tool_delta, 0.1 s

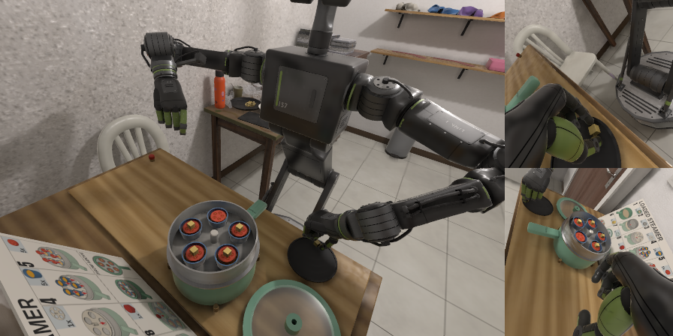R -178 311 582, 0 100 0, 40 0 -92, 27, tips 16 18 107, 16 76 108, 6 43 74, -10 40 66, -21 39 59. L 223 525 394, -1 100 -1, 54 0 -84, 9, tips 15 -29 124, 15 -64 126, 6 -43 74, -10 -40 66, -21 -39 59. Base. Camera 1378, 5 59 81, 100 -8 0

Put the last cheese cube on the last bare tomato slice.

R500500500500500500501t501500500i500500499m500500499r500500499l500500500 L500500500500500500492t500495500i501506500m500500500r500500500l500500500 B500500500
